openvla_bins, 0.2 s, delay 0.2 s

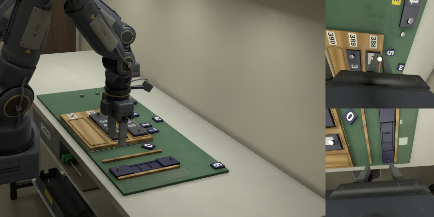R -129 81 1477, -6 93 36, 49 34 -80, 57. L -142 -42 1840, -5 93 37, 87 -14 47, 14. Base. Camera 726, 6 -93 -36

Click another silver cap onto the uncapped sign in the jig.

128 128 128 128 128 128 132 126 129 125 128 128 128 0 128 128 128
